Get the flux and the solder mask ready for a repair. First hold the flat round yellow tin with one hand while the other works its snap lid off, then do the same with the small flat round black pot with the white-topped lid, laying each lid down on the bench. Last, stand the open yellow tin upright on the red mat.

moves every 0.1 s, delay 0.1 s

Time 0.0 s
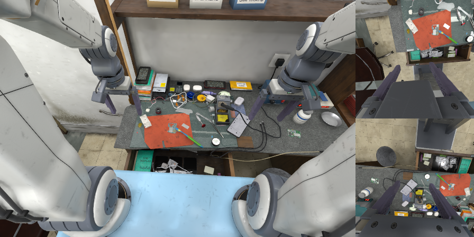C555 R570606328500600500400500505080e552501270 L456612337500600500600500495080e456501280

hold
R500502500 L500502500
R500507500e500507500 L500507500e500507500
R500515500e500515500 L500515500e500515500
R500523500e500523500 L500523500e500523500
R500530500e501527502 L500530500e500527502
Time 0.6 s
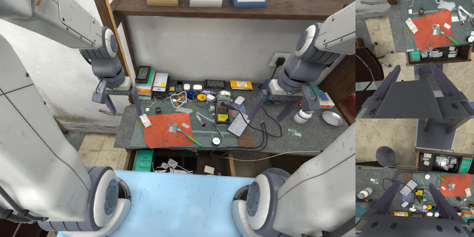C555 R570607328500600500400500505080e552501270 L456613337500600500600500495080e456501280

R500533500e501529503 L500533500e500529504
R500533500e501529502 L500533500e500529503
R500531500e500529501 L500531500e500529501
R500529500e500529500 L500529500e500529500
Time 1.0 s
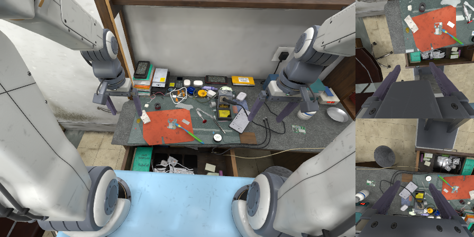C555 R569608327500600500400500506080e550500271 L454614337500600500600500495080e454501282

R500528500e500529499 L500528500e500529499
R500529500e500529500 L500529500e500529500
R500528500e500529499 L500528500e500529499
R500528500e500529499 L500528500e500529499
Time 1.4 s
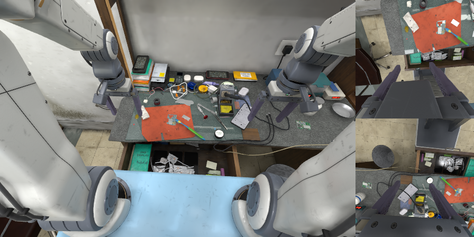C554 R570609327500600500400500506080e552500270 L456614336500600500600500495080e456501280

R500529500e500529500 L500529500e500529500
R500528500e500529499 L500528500e500529500
R500526500e499529498 L500526500e500529498
R500521499e499527496 L500520500e500526495
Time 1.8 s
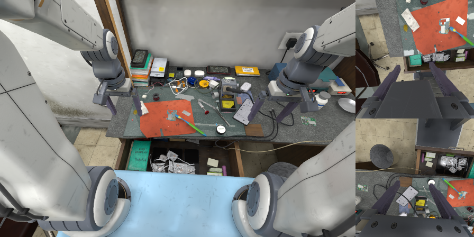C555 R571606327500600500400500506080e553498271 L457612337500600500600500495080e457499281

Re499518496 L500512500e500518495
hold
hold
hold
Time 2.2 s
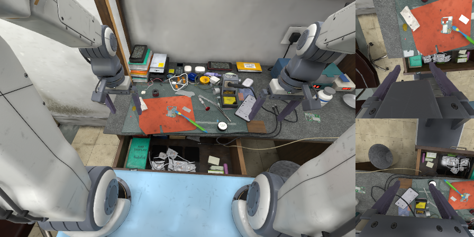C554 R571606328500600500400500507080e552501271 L457612338500600500600500494080e456502282

hold
R499504498498502502500 L508501507501501500495
R498507495496505504500 L517500515502502500485
R497511491493510507500 L531500528504503499500
R496515488490514509500 L542499537505504499490
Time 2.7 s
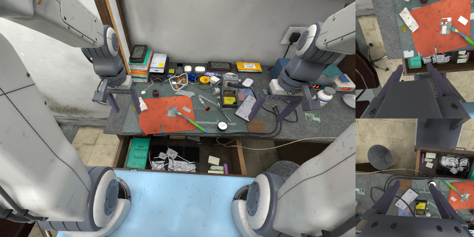C554 R571607328498600499400498508080e552501272 L458612340500600501600500493065e457502283

R495517487489516511500 L551499544506504499500
R494517486488517513500 L555499548506505499490
R493516487488517513500 L556499548506505498500
R492515487488517513500 L556499549507505498490
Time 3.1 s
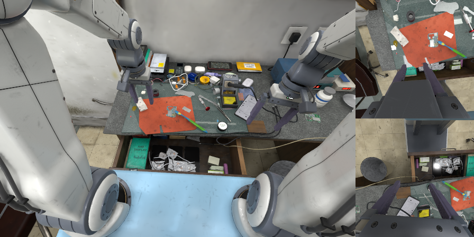C554 R568613321487599489404490525080e554503276 L471612351501600506599500488045e459505289

R492514488488517513500 L556498549507505498500
R491513490488517514500 L556498549507506498491
R491512491489517514500 L555499548507506498500
R490511492489518514500 L555500548506505498491
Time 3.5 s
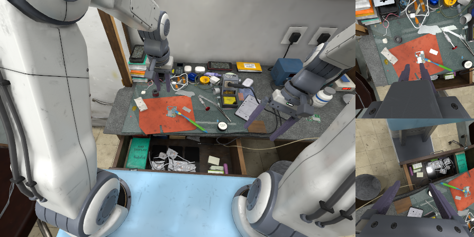C554 R565617317470593481412481544080e559506284 L488612366503599513598500483026e466509299

R490509493489518514500 L554501547506505499500
R490508495489518514500 L553502547506505499492
R491507496489517514500 L552504545506505499500
R491507498490517514500 L551505544506504498500
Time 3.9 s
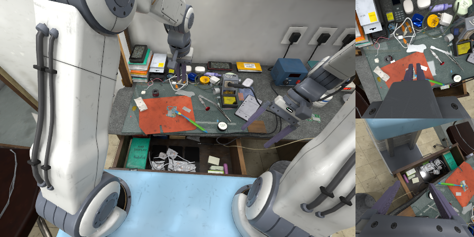C554 R562620315452585478426475563080e567510290 L505612380505598518597500477008e474517309

R491506499490517515500 L549509542506503498500
R492505500491517515500 L547513540505503499492
R493504502491518515500 L543519537504503499500
R493503503491518515500 L540524535
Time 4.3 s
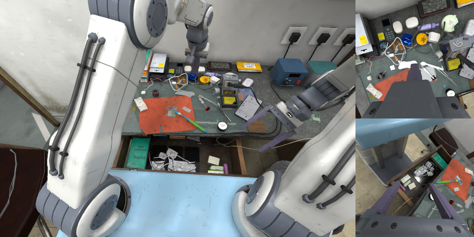C554 R559622315435574480444472578080e575515295 L521614394507597524596500473000e483527318

R494502503492517514500 L535530531502502499500
R495502504493515513500 L531533527502501499500
R497501503495511510500 L525531521
L519526517
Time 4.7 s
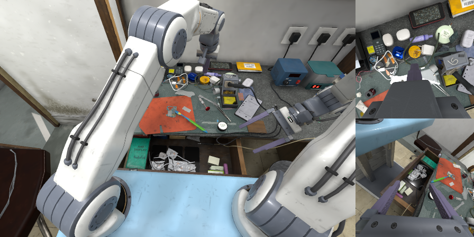C554 R557623315422561487463472589080e582520297 L533623404508596525596500471000e491543327

R499500501498503503500 L512517511
L507509506
hold
hold
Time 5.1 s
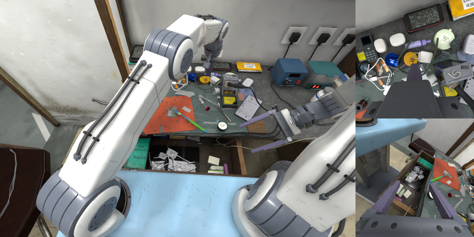C554 R557623316418556490470473591080e585522298 L537629408508596526596500471000e494553330

hold
hold
L498505502498501501510
L495511503497503501500
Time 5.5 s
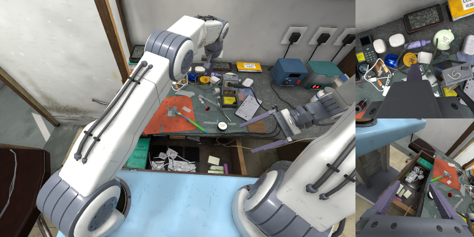C554 R557623316418556490470473592080e585523298 L538629408508596526596500471000e495553330

L491520506494505502500
L488525507493507503503
L489527507493506503500
L492525505494505502500
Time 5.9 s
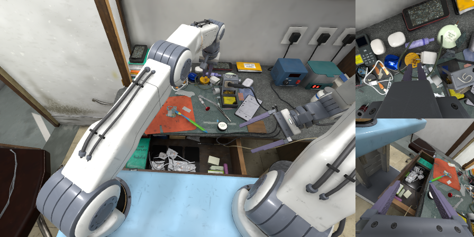C554 R557623316418556490470473592080e585522298 L535635410507598520594500466013e494561334

R500500500 L495519503
L497513501
L499507500
hold
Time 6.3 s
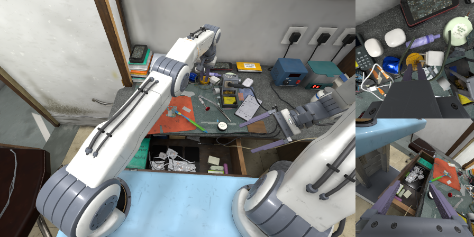C554 R557623316418556490470473592080e585522298 L534641411506598516593500463013e494573337

L500502500
L500502500500500500487
hold
hold
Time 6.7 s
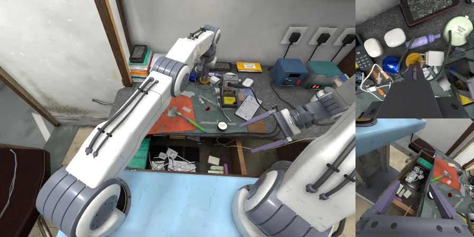C554 R559623319418556489469473591080e587522301 L535641413506598516593500464001e496573339

hold
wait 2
L499500498
L498498497
L495492494
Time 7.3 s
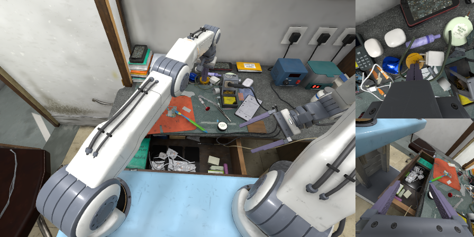C554 R559623319418556489469473591080e587522301 L535641413506598516593500464000e496572339

R500500500 L493486492
L492481493
L492481494
L494486496
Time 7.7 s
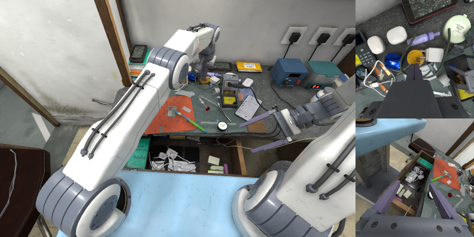C554 R557624316418556490470473592080e585523298 L532638409506598516593500463000e493564335

hold
hold
hold
L500499500
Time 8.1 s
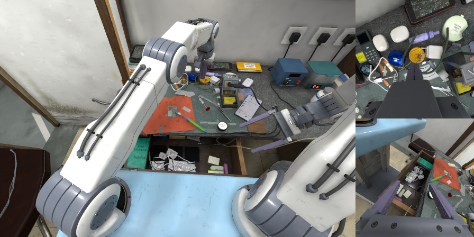C554 R557624316418556490470473592080e585523298 L530635408506598516593500463000e492559334

L500499500
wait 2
L494500496500498500500
L487501492500495500500
L476503486500491500500
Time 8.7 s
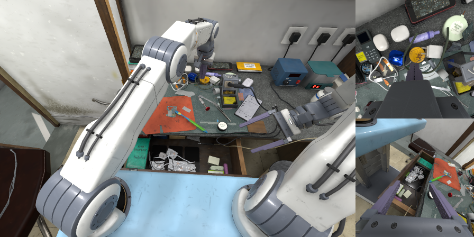C554 R557624316418556490470473592080e585523298 L530635408506599516593500463000e492559334

L469506481500488500500
L467511480500488500500
L471516482500489500500
L480520487
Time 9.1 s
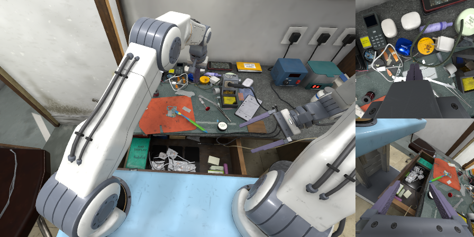C554 R557624316418556490470473592080e585523299 L521637403505598517597500475000e488548331

L488521492
L494517496
L497512498
hold
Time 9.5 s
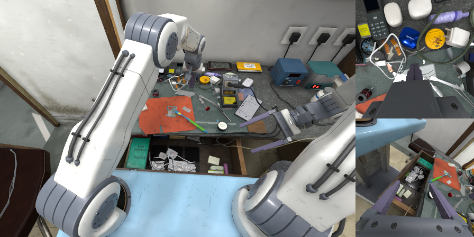C554 R557624316418556490470473592080e585523298 L517643400504598517598500479000e486545331

L500503500500500500512
hold
hold
L500500500
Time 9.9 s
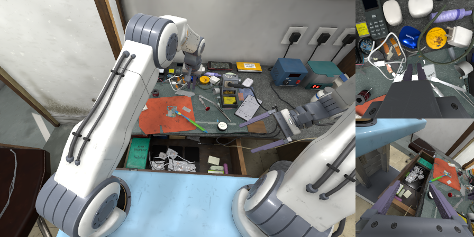C554 R557624316418556490470473592080e585523298 L517644400504598517598500479013e486546331

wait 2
L500494500
L501487500500500500503
L507476503501502500500
L515469508503505499511
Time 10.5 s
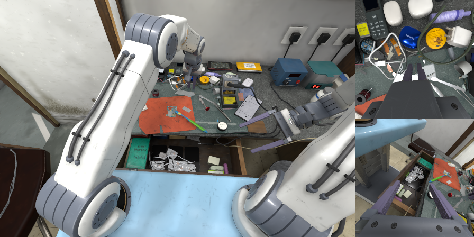C554 R557624316418556490470473592080e585523298 L517643400504598517598500479013e486545331

L528471515505510498500
L537480520507514498505
L540490520507515498500
L535496518506513498500
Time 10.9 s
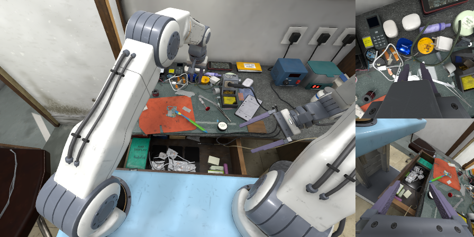C554 R559623319418556489469473591080e587522301 L525634406507598521596499472030e489544332

L524498512504509499500
L514499507503505499500
hold
hold
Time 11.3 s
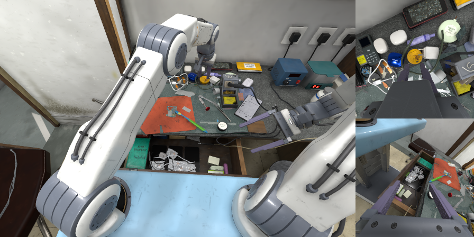C554 R557624316418556490470473592080e585523298 L533633408511596525592500460030e491551331

hold
hold
L500504501
L500508502500500500503
L501514504
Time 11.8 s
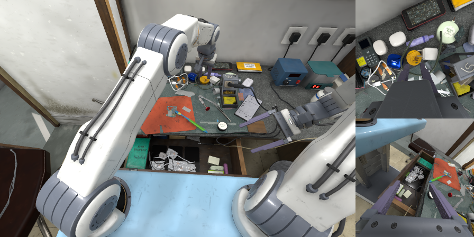C554 R557624316418556490470473592080e585523298 L533633408511596525592500460030e491550331

L502517505
L502516505
L502514504
L501508503
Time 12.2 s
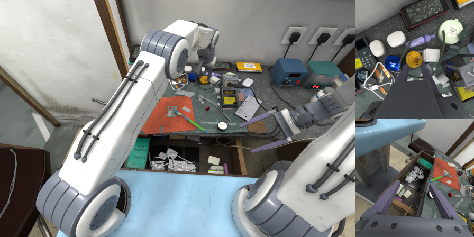C554 R557624316418556490470473592080e585523298 L534638409511596525591500460033e492555332

L500505502500500500524
hold
L500500500
hold
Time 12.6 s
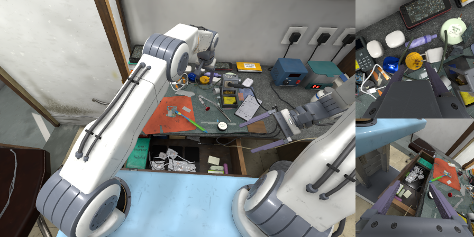C554 R557624316418556490470473592080e585523298 L534640410511596525591500460057e492557333

L500500500
L501500502
L502501504
L503501507
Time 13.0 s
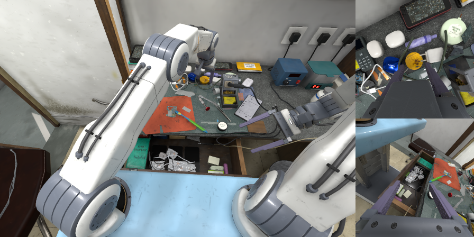C554 R557624316418556490470473592080e585523298 L534640410511596525591500460057e492557333

L504501509
L503501509
L502500506
L500499501
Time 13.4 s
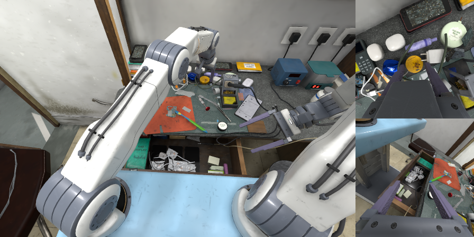C554 R557624316418556490470473592080e585523298 L535640413511596525591500460057e493561334

L499499497
L498500495
L498503496
L500506498
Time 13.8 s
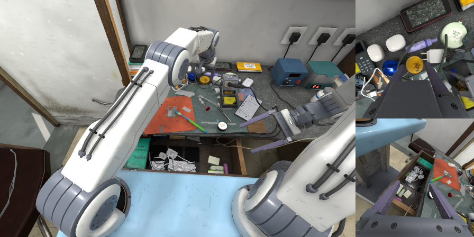C554 R557624316418556490470473592080e585523298 L535640413511596525592500460057e493561334

L500508500
L501508502
L500509503
hold
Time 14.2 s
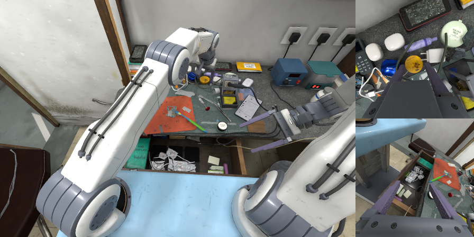C554 R559623319418556489469473591080e587522301 L536640415511596526592500460057e495560336

hold
hold
hold
hold
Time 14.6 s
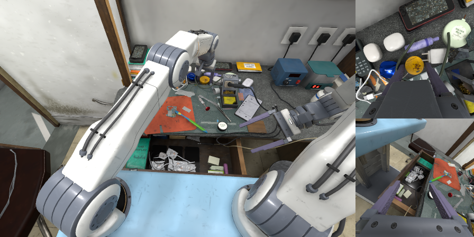C554 R557624316418556490470473592080e585523299 L535643413511596525591500460057e493563335

hold
L500500500500500500483
hold
hold
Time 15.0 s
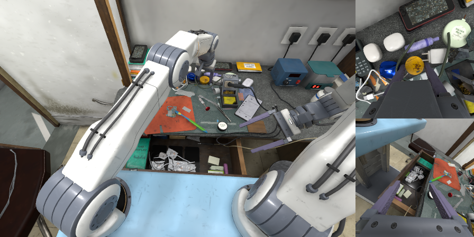C554 R557624316418556490470473592080e585523298 L535643413511596525591500460052e493563335

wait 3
L500497499
L500492498
L498483495
L497475493
L497465492
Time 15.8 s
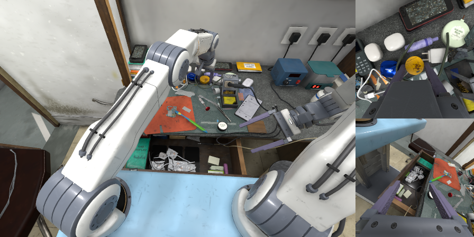C554 R557624316418556490470473592080e585523298 L535642412511596525591500460052e493561334

L497460493
L498461495
L499466498
L500477499
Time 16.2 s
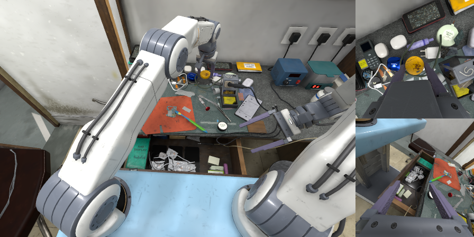C554 R557624316418556490470473592080e585523298 L534630410511596526591500460052e492552332

L500486500
hold
hold
hold
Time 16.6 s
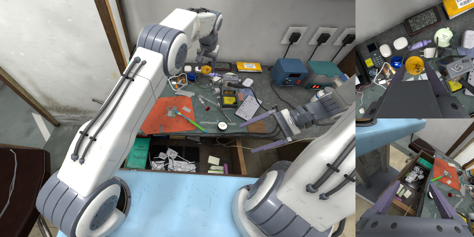C554 R557624316418556490470473592080e585523298 L534625410511596525591500460052e491550331

hold
R500500501499503502500 L501498490500501500500
R500500503498506505500 L503496477500502500500
R500500505496511510500 L505494457500503500500
R500500507494514513497 L507492441500504500500
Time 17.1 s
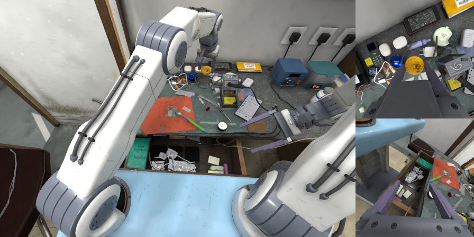C554 R557624316417555491473473592080e586523298 L534624408511596525591500459052e491547329

R500500509493517515500 L509492431500504500500
R501500510493518516500 L510491427499504500500
R503501511493518517500 L512493425499504500500
R506501512494518517500 L515495425
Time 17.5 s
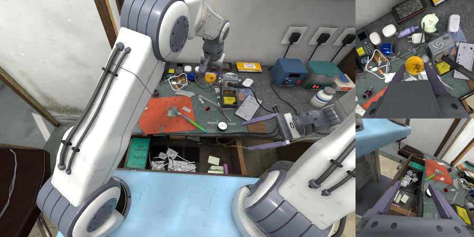C554 R557624319409542502492477597077e594529299 L537622389513596526589500455052e490531317

R508501513494519517500 L518497426499503501500
R510500513494519517497 L521499427
R511500513495519517500 L524502428
R513501513495519517500 L526503429499501500500
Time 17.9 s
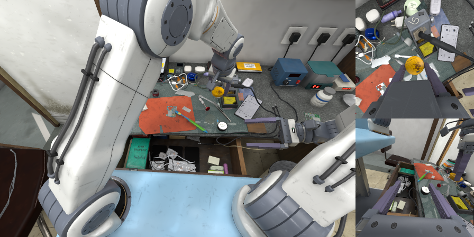C554 R559624323405525519515484598075e602538298 L542620366513596525588500452052e491521304

R515502512496519517500 L527504432
R516502511496519517500 L526504437
R515502509497516515500 L521504451
R513502508497513512497 L514503466
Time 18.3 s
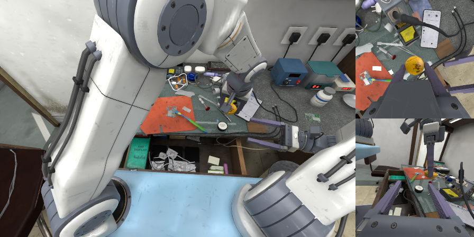C554 R564624326408509537537493593074e610547296 L550622344513596524588500452052e493517294

R509502505498509507497 L508502482
R506501503
L501500497
hold
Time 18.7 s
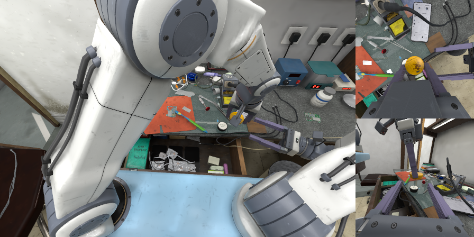C554 R567625328412500548548500588071e614552293 L553622336513596524588500452052e495516290

hold
hold
R492500504
R484500509
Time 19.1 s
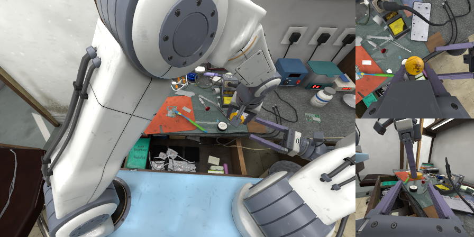C554 R567625328412500548548500588071e614552293 L553622336513596524588500452052e495516290

R474500515
R467500518
R466500519
R469501517
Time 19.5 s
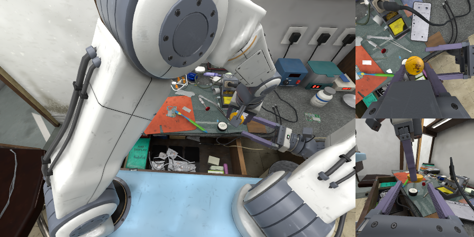C554 R560625333412500548548500588071e611552298 L553622336513596524588500452052e495516290

R476500513
R482500509
R489500506
R494500503
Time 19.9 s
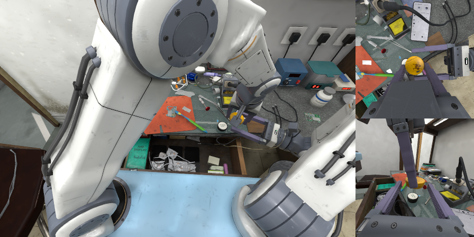C554 R552625337412500548548500588071e607551305 L553622336513596524588500452052e495516290

hold
hold
hold
R500500500500500500467
hold
